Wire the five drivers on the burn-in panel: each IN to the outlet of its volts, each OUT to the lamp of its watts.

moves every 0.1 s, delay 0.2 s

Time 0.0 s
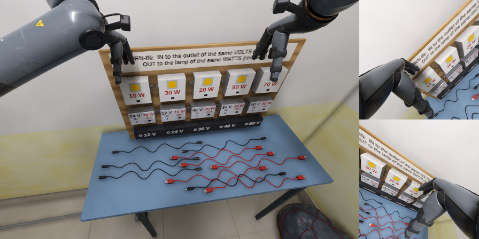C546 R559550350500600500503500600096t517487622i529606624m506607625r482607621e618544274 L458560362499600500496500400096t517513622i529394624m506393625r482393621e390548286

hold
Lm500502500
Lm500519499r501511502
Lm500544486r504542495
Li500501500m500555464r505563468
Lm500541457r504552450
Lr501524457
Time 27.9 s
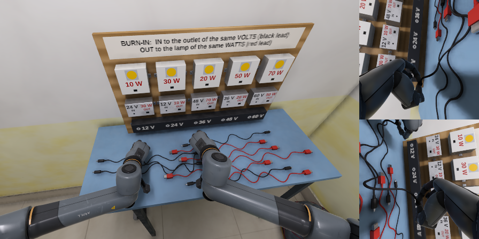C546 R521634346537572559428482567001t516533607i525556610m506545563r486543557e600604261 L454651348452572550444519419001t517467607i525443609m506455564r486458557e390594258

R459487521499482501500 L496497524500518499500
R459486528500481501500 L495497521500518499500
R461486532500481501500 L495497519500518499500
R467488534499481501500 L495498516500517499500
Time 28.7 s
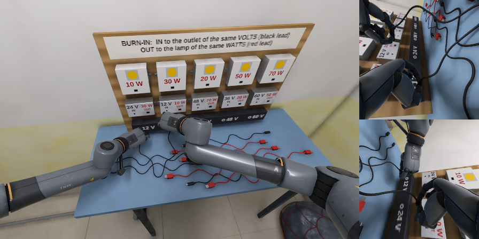C546 R489624367500573568403482519001t516533607i525556610m506545563r486543557e591588288 L453649364484573567411519458001t517467607i525443609m506455564r486458557e385584261

R501498506
Rt502507498 Lt502494498i499507495
Rt502504499i500495497 Lt502497499i500505496
Rm500500501r500499501 L500500500t502498500i500505497
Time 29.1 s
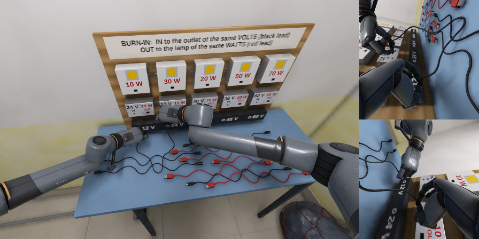C546 R487623372490574567402482506001t516533607i525556610m506545563r486543557e591581292 L452649365492573568407519469001t517467607i525443609m506455564r486458557e385585260

Rt501504499 Lm500501501r500500501
Rm500500502
R500500501i500496497r500500501 L500501500m500501502
hold
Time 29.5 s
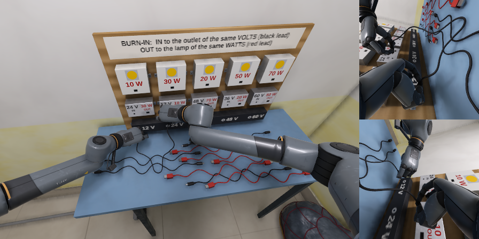C546 R487623372490574567402482506002t516532608i525556610m506545564r487542557e591581292 L452649366492573568407519469002t518468608i525443609m506455564r487458557e385586260

R500500500 L500500500
hold
hold
hold
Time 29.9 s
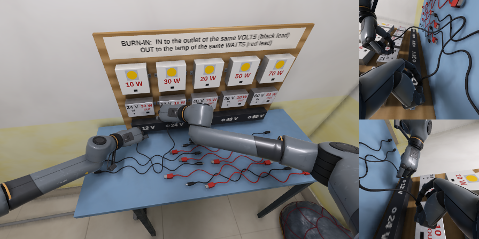C546 R487623373490574567402482506002t516533608i525557609m506545565r487542558e591581293 L452649366492573568407519469002t518468608i525443609m506456566r487458558e386586260

R498499508t502506498i500493497 L500498511500501500500t500493497i499506496r500500501
R496499515t502509496i499491495 L500497520499501500500t501491496i500508495m500500499
R496499513m500500499r500500499 L500498517499501500500t501490495i499510494m500499499r500500499
Rt502510496i499491495 Lt501491497i499509495m500499498
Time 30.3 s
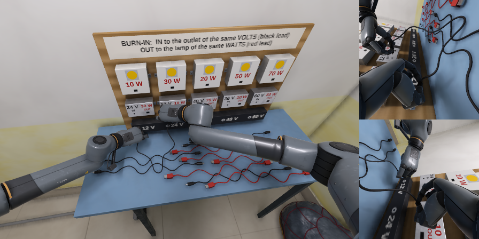C546 R487623375490574567402482506001t516533608i525556609m506545565r487542558e589580295 L452649369493573568407519470002t517468608i525443609m506456566r487458558e387585265

Rt502509496 Lt502492497
Rm500500499
hold
hold
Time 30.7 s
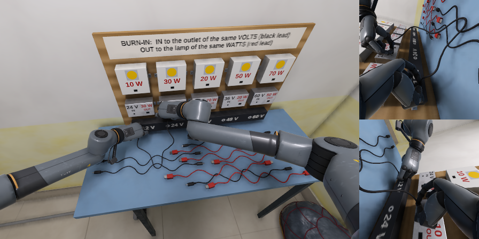C546 R486623377490574567402482506001t515533607i525556610m506545564r487542557e588580295 L452649371493574567406519470001t516467607i525443609m506455564r487458557e387585265

hold
R499501503 L499501502
R499501504499501501500 L499501503500499501500
R499500504501501501500 L499500504
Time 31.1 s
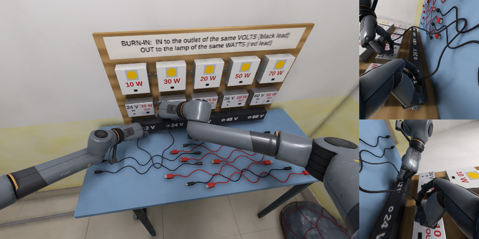C546 R486623377490574567402482506001t515533607i525556610m506545564r487542557e588580295 L452649371493574567406519470001t516467607i525443609m506455564r487458557e387585265

R499500505503500500500 L499500505
R499501506504500500500t503510496i499489493r500501499 L499501506
R499501506504500501500t503512495i499488492 L499501506t502490496i499511493r500499499
R500501506t503514494i499486491 Lt502488495i499513491
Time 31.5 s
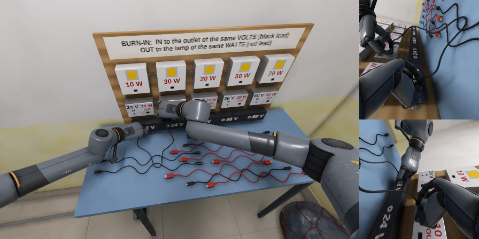C546 R485623379490572569402481506001t515533607i525556610m506545564r486542557e586582295 L452649373492574567407518469001t517467607i525443609m506455564r487458557e388585268

Rt503516493i499484490 L499500505t503486494i499514490
Rt504518491i499483488 Lt503485493i499516489
Rt504519490i499481487 Lt504483492i499517488
R500500505 Lt504482491i499518487
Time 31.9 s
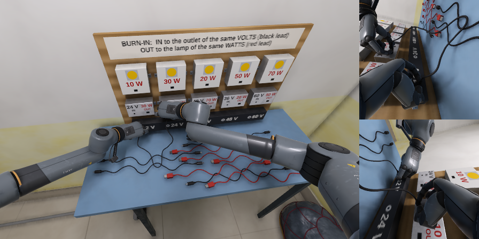C546 R485623380490570571402480506001t516533607i525556610m506545564r486543556e586584295 L452649374492574567406518469001t517467607i525443609m506455564r486457556e388585268

R500499506502500500500 L499501505
R500499507 L498501506
R500499508502500500500 L498500508
R500499510 L498500509
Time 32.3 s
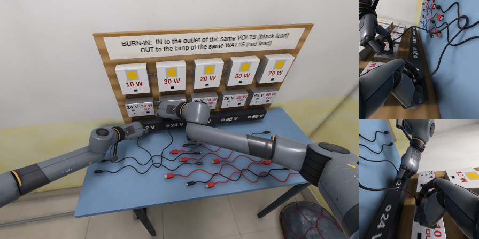C546 R485623380489569571402480505001t516533607i525556610m506545564r486543556e586584294 L452649374492574567406518469001t517467607i525443609m506455564r486457556e388585268

R500500511 L498501510501500500500
R500500511 L497501510
R500501511 L497501511
R500501511 L497501512
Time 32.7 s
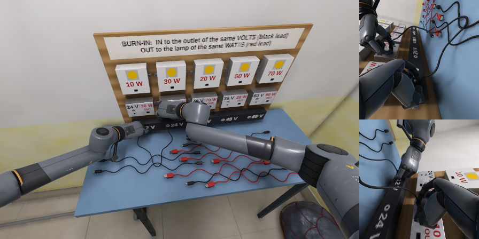C546 R485623381489568572402480505001t516533607i525556610m506545564r486543556e585585295 L452649375493573568406518470001t517467607i525443609m506455564r486457556e389586269

R500501511 L497500512
R500501511 L498500510
R500501511
R500501512 L498501510
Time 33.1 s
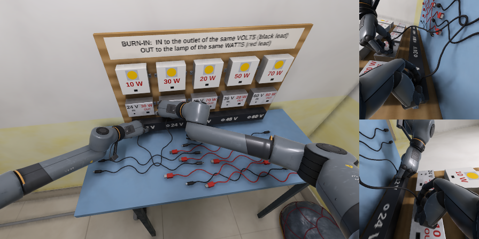C546 R485623382489568573402479504001t516533607i525556610m506545564r486543556e585585295 L451649376492573568406518470001t517467607i525443609m506455564r486457556e389586270

L498501511
R500501512
hold
hold
R500500508500500500500t502510496i499490494 L498500507500500500500t501491496i499510494
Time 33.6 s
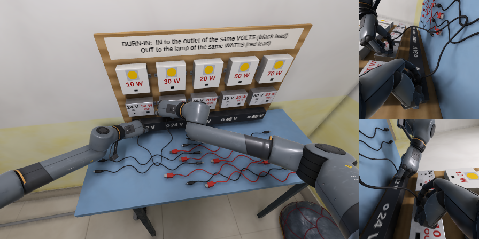C546 R485623382489568573402480504001t516533607i525556610m506545564r486543556e585585296 L451649377493573568406518470002t517467607i525443609m506455564r486457556e389586270

R500500503t500501500i500499500 L499500504t500499500i500501500
R500500501500500500500t500499500i500501500 L500500502t500501500i500499500
R500500500t500498500i500502500 L500500500500500500500t500502500i500498500
R500500497t500498500i500503500 L501500497t500502500i500497500
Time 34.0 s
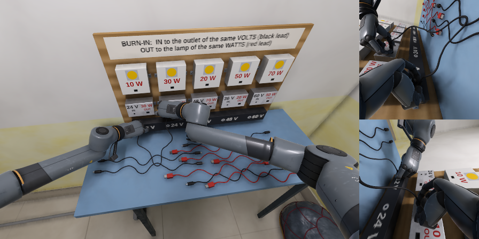C546 R485622381489567573402479504002t515532607i525556610m506545564r486543556e586586293 L451649375493573568406518470003t517468607i525443609m506455564r486457556e389586268

R501499494t500497500i500503500 L501499494t500503501i500497500
R502496489t501492500i501509499m500499504r500498504 L502497489t501507501i501492500m500501504r500502504
R502493484t502494500m500499507r500497506 L503493484t501505501m500500506r500501505
R503489478t502498500m500499507r500497506e514498494 L503489478t500502500m500500506r500501505
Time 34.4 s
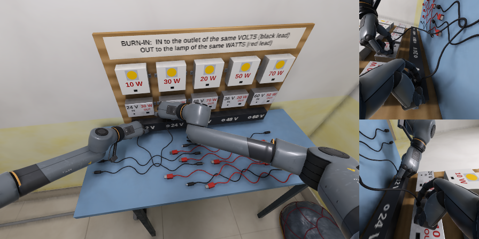C546 R485622378489567573402479504009t515527607i525561610m506545565r486543557e587586291 L452648372493573567406518470009t517472608i525438609m506455565r486457557e387585266

R504487473500501500500t501502500i500501500m500500506r500499506 L504487474t500499500i500499500m500500506r500501506
R507489469499506500500m500500504 L503490477499498500500m500501505
R512493466498511501500m500500503r500500503 L503493482499495499500r500501504
R522498464498514501500r500500502 L505494483500494499500m500500502
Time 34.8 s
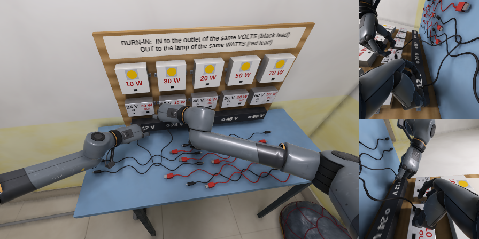C546 R487617367491568573403479508013t517526607i526566609m506544573r487540565e593587287 L453643363492574567407518469013t517474608i526434609m506456573r487459564e382578262

R531501464499515501500 L506495481500494500500
R539504467499515500500 L507494480500494500500r500500501e495487498
R544506472499515500500 L509493480500494500500
R547509479498515500500 L510492481500494500500
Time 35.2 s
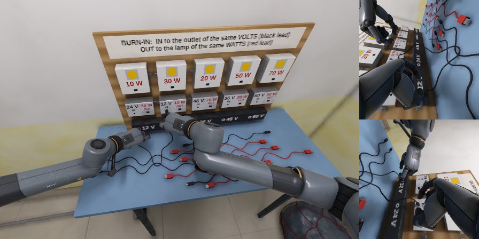C546 R500617352505569572407478528012t517526607i526566609m506544574r487540567e601595273 L455641355487574566410519460012t517474608i526434609m506456575r487460566e380574260

R549511484498515500500 L511493482499494500500
R550512489499515500500e521496465 L513493484499495500500
R551512493499515500500 L514492485500495500500
R551512498498515501500 L516492486500494500500
